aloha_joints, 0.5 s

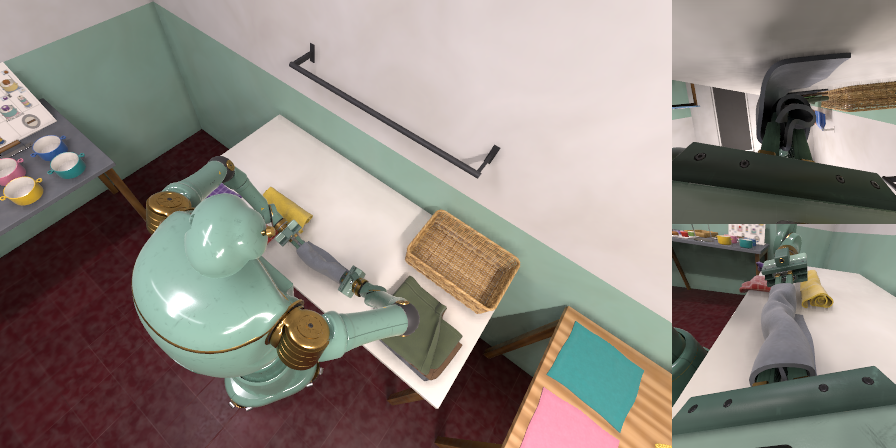R joints 67 32 -132 74 19 52 167, 374 -78 69, 0 95 -32, 94 11 33, 10. L joints 68 30 -136 76 26 51 163, 367 69 66, 1 -95 -33, 95 -10 31, 11. Torso joints 428. Base. Camera -58 -362 1288, 42 29 -86, 64 -76 6
[1.186, 0.521, -2.375, 1.321, 0.455, 0.896, 2.853, 0.10, 1.163, 0.553, -2.311, 1.290, 0.336, 0.913, 2.908, 0.09, 0.428, 0.000, 0.000, 0.000]

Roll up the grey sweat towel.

[1.157, 0.529, -2.383, 1.369, 0.507, 0.788, 2.861, 0.06, 1.132, 0.557, -2.326, 1.328, 0.374, 0.826, 2.923, 0.05, 0.428, 0.000, 0.000, 0.000]
